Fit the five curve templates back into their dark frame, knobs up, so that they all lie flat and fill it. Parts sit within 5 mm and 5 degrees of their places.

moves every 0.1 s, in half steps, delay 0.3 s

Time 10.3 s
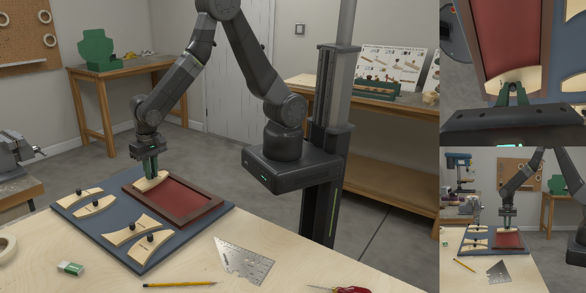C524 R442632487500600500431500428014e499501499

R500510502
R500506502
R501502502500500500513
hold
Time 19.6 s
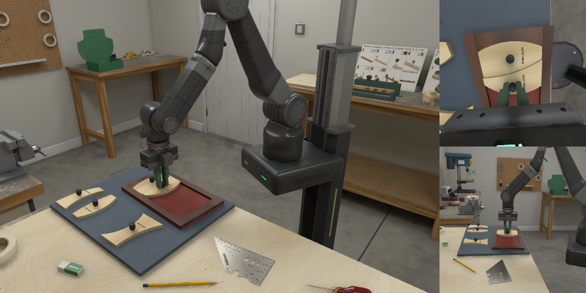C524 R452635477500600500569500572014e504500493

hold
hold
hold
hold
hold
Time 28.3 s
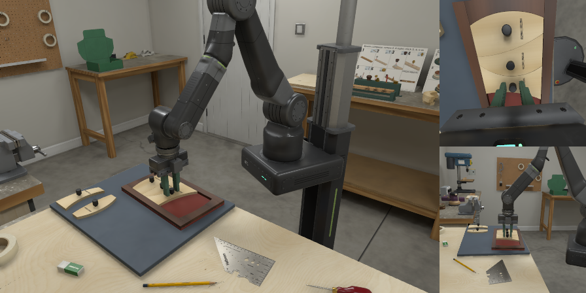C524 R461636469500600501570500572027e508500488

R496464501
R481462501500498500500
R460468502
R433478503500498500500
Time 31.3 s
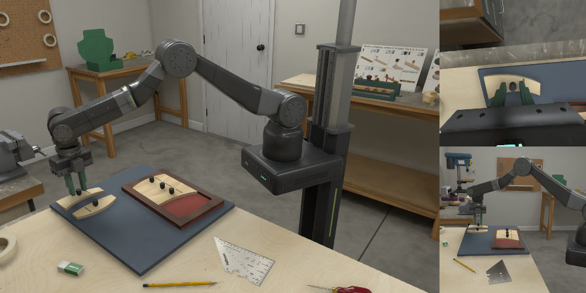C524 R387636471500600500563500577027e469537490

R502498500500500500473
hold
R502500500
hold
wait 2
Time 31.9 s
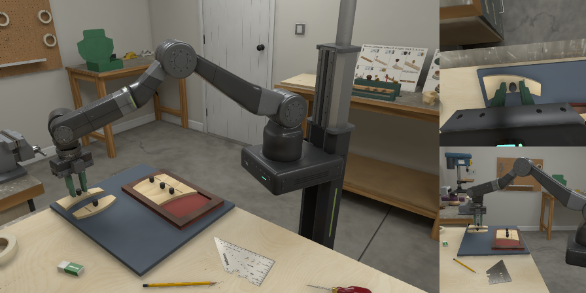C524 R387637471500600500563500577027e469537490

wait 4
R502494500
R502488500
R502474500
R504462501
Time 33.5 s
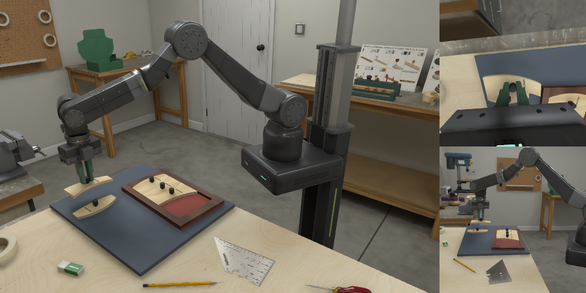C524 R399625470500600500564500577014e478523491

R619498487
R619498487499502498500
R619498487499504498500
R617498487
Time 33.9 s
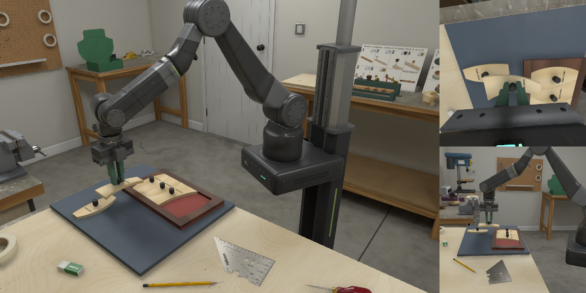C524 R424625467499600500566500575014e493509490

R610500489500502498500
R598504490500502498500
R574512492500502500500
R550518496500502500500
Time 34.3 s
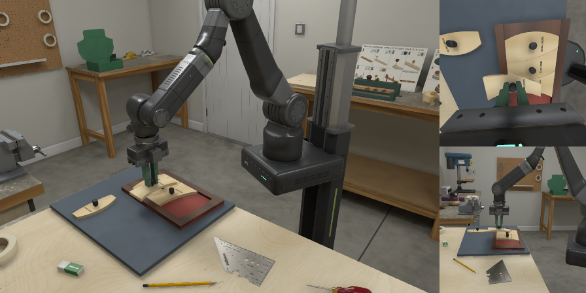C524 R447625464499600500568501573014e508499490

R527524499
R510524501
R504516501
R502508500
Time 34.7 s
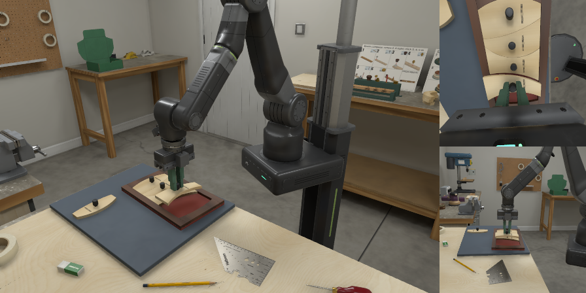C524 R467628461499600500569500572014e517495489

hold
hold
hold
hold
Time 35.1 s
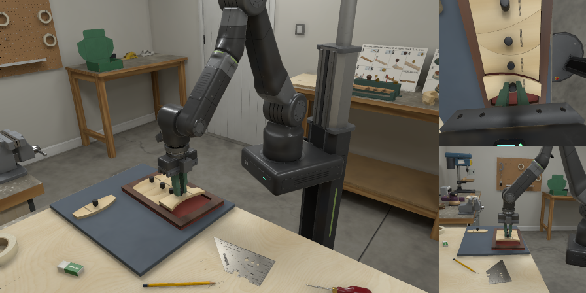C524 R469632461500600500569500572014e515497487

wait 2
R501500502
R501504504
R501510504
R500512502
R500510502
R500508502
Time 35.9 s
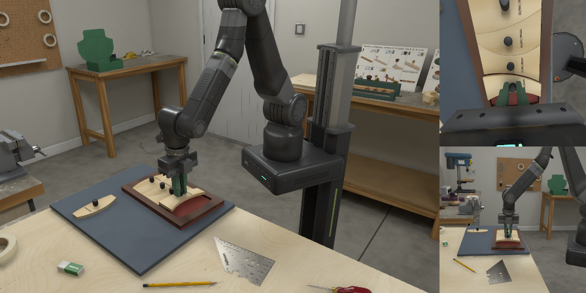C524 R469632461500600500569500572014e515497486

R501506502
R501502502500500500513
hold
hold
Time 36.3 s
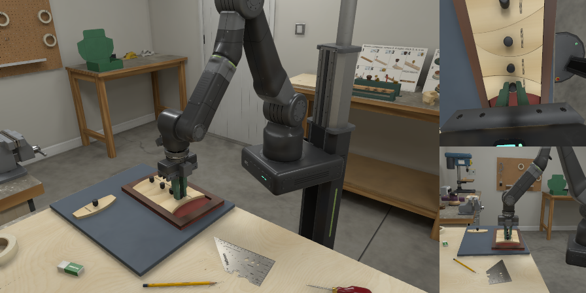C524 R468635461500600500569500572014e513499485

hold
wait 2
R501494502
R501488502
R500476502
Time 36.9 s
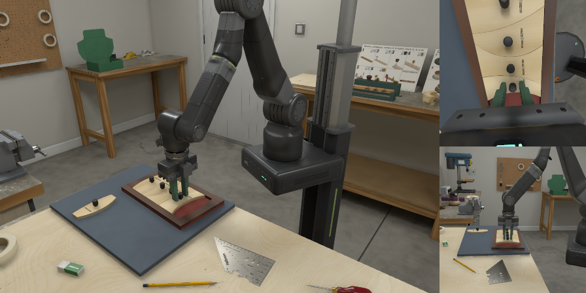C524 R468636462500600500569500572027e513499485

R494464500
R478462498
R457468497500498500500
R429480494500496500500
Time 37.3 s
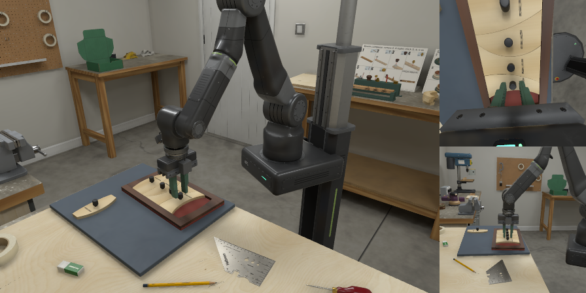C524 R468633462500600500569500572027e514498486

R405492492500496500503
R388498492
R383500490500496500505
R381498490
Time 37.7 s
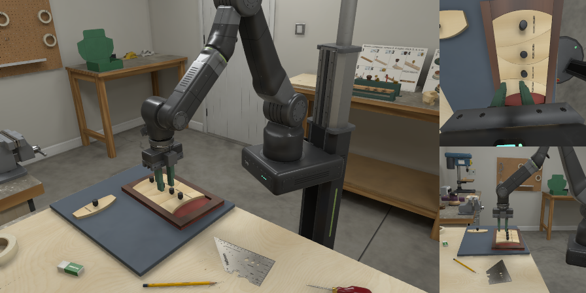C524 R455626460500600500568500574027e512498489

R381498490500496502500
R387502491500496502500
R399508492500496502500
R421514494
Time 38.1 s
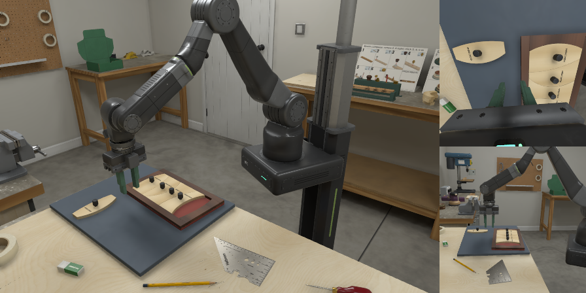C524 R429626458501600501566499575032e497508486

R447516497500498502500
R472512497
R490506499
hold
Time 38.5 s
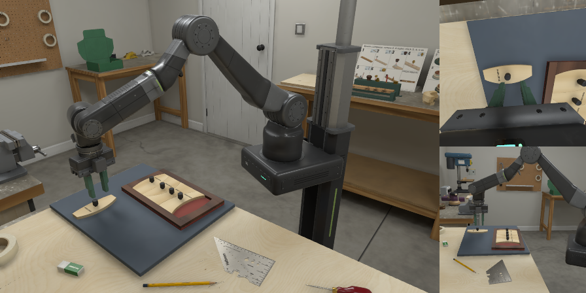C524 R408629456500600500564499577032e484521484

hold
hold
R502504500
R502510500500500500496
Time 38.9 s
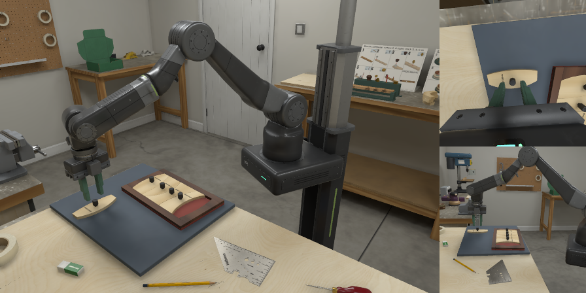C524 R406630456500600500564500577032e481524483

R502522500
R502530500498500500495
R501524502
R501514502
hold
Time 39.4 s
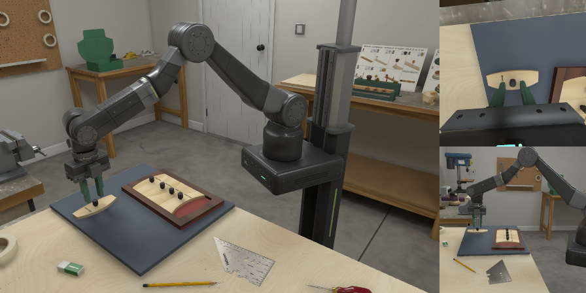C524 R406633456500600500564500577028e481526483

R502500500
R502498500500500500473
hold
hold
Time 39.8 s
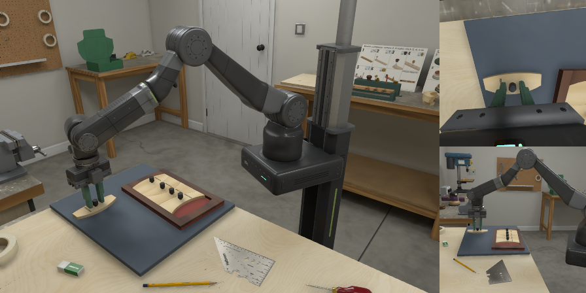C524 R406637456500600500564500577027e479528482

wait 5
R500496502
R500490502
R502476500
R504464501500498500500
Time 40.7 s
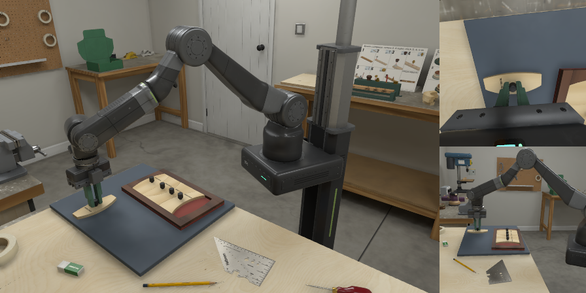C524 R406637456500600500564500577014e479528482

R510456501500490500500
R518456501500480500500
R535466501500460500500
R549480500500440500500
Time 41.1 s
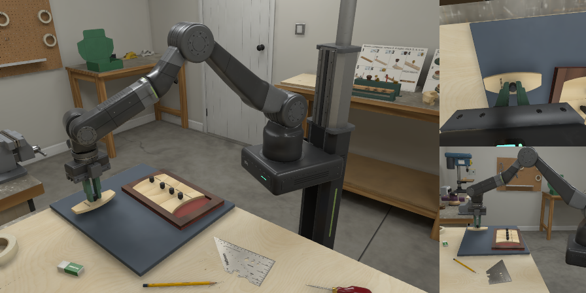C524 R406631456500600500562500578014e481525483

R565490498500422500500
R575494497500410500500
R579496498502404500500
R581498498500402500500
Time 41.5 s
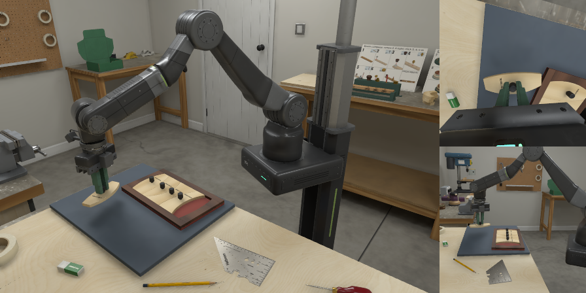C524 R415625456500600500530500595014e487518485

R581500498500402500500
R581498500500402500500
R581498500500400498500
R581498498500400498500
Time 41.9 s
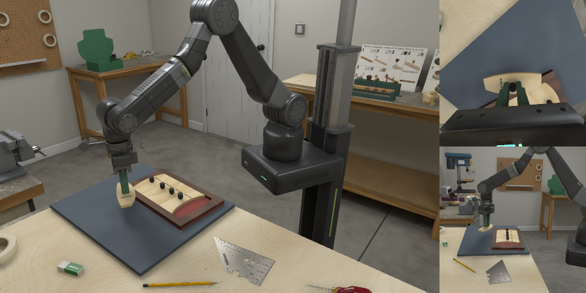C524 R432625455500600500457500590014e497509485

R581500498500402500500
R581498498500402500500
R581498498500402500500
R579498500500402500500
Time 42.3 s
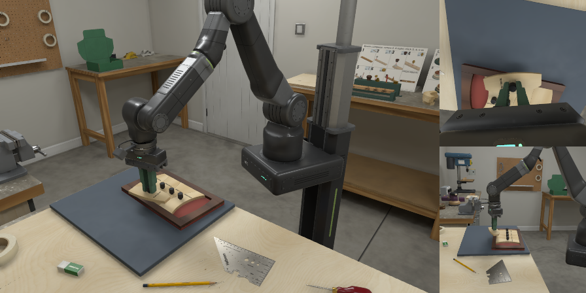C524 R450625454500600500407500536014e507502486

R572500500500410500500
R564504500500422500500
R549512500500440500500
R531518500500460500500
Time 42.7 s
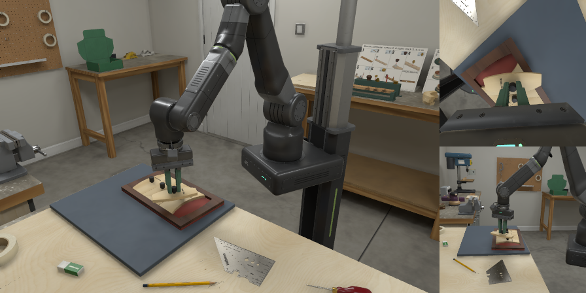C524 R467625454500600500407500462014e517496486

R516524502500480498500
R508524502
R503516503500498500500
R501506502
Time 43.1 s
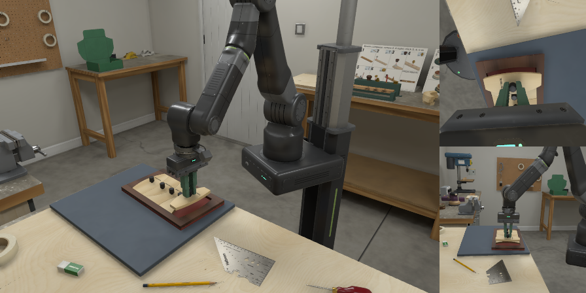C524 R476628453499600500428500430014e522495485

hold
R500500500
hold
R501498502
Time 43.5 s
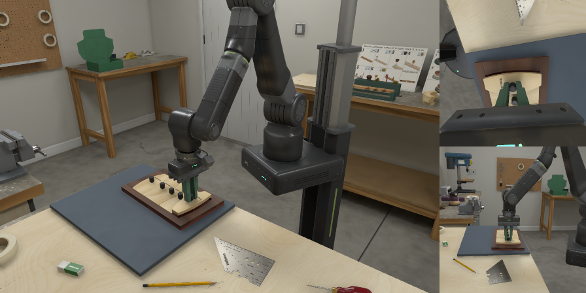C524 R477632453500600500431500428014e520497483

hold
R501498502
hold
hold
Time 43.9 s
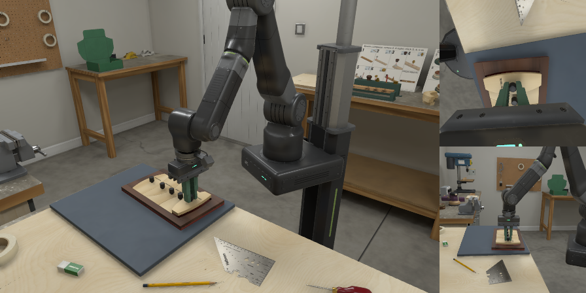C524 R477632453500600500431500428014e520497483

R501502502
R501504502
R502508500
R502512500
R501512502
R501508502
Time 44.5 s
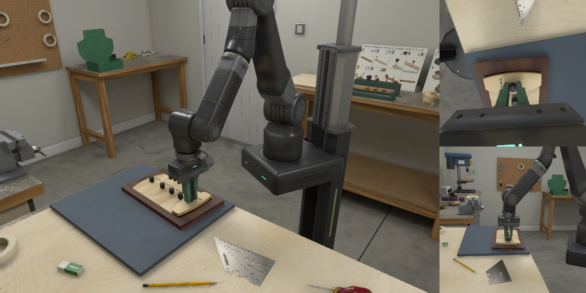C524 R477633453500600500431500428014e520497483

R501504502
R501502502500500500513
hold
hold
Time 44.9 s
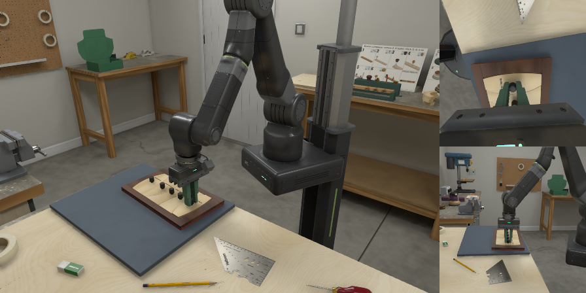C524 R477635453500600500431500428014e519498481

hold
hold
hold
hold
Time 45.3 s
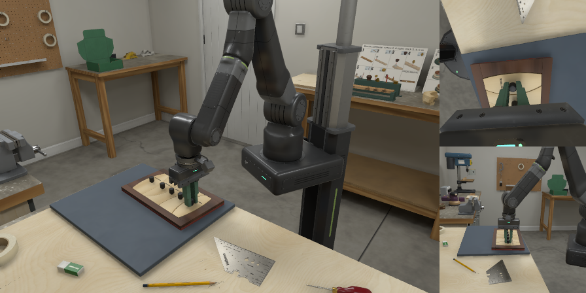C524 R477636453500600500431500428024e519499481

hold
R502494500
R502488500
R501474502
R501456504500500500503
R505432505
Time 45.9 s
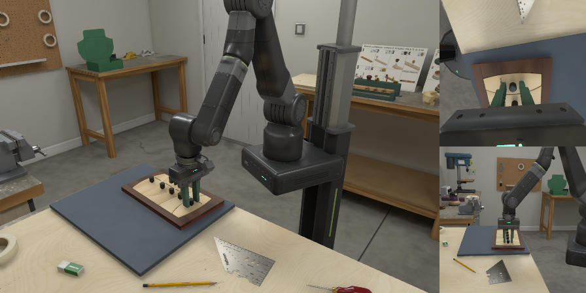C524 R477635453500600500431500428027e519499481

R512416511498500500512
R525412523
R537414534500500500514
R542428538
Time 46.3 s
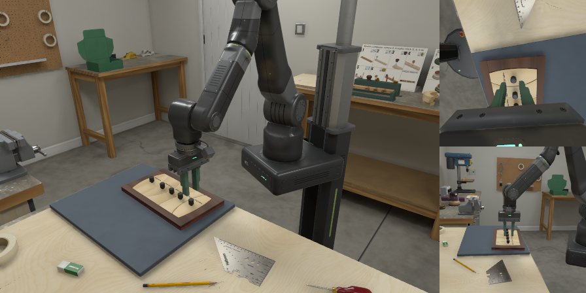C524 R478623454500600500431500428027e523494487

R540446537500500500503
R526468525
R513486514
R505496505
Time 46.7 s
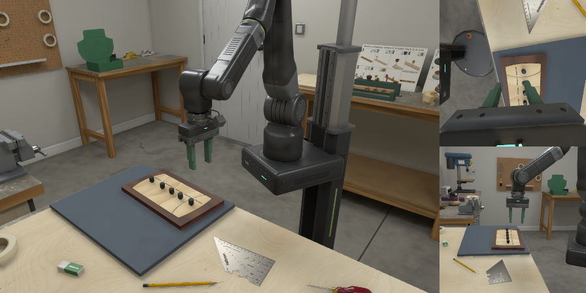C524 R485607460500600499431499428049e536485503

hold
hold
hold
hold
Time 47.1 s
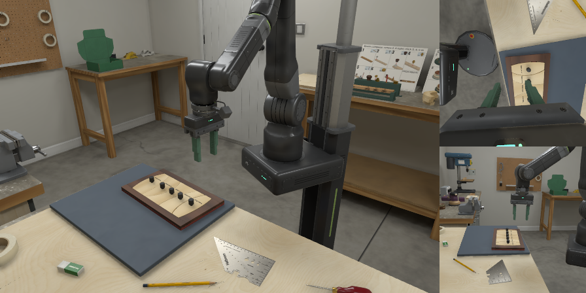C524 R489603463500600500431500428052e541483509

hold
R500500500
hold
hold
R500500502
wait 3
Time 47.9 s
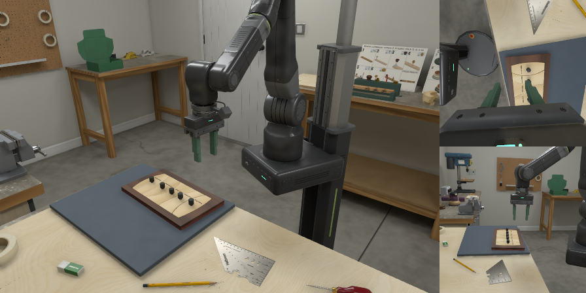C524 R488603463500600500431500428052e541483508

hold
hold
hold
hold
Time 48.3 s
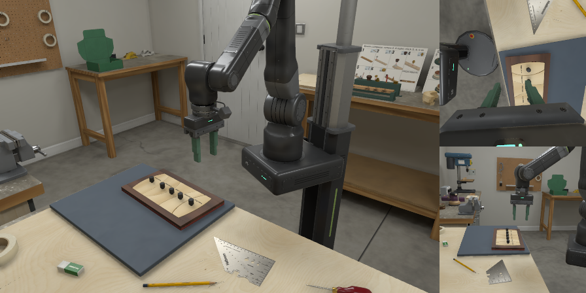C524 R488603463500600500431500428052e541483508

hold
hold
hold
hold
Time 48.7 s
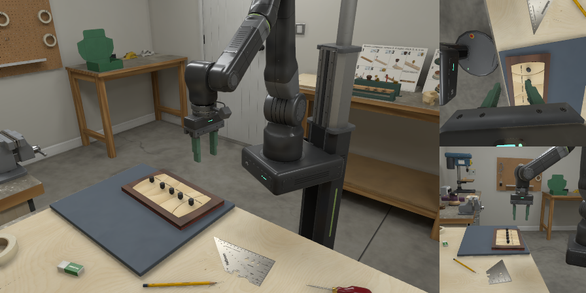C524 R488603463500600500431500428052e541483508

done
